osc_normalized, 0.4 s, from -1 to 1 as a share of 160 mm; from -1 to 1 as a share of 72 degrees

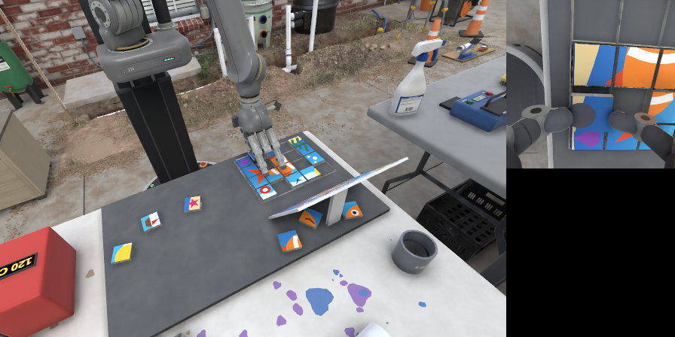R 483 229 42, 7 -1 -100, 100 -3 7, 39, tips 0 -32 158, 30 115 165, 0 31 161, -30 116 165. Base. Camera 1075 -62 590, -66 30 -69, 48 87 -8

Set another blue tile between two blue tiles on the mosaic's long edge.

[-0.004, 0.009, -0.005, -0.001, 0.000, -0.005, 0.68, 0.000, 0.000, 0.000, 0.000, 0.000, 0.000, 0.000, 0.000, 0.000, 0.000, 0.000, 0.000, 0.000, 0.000, 0.000]
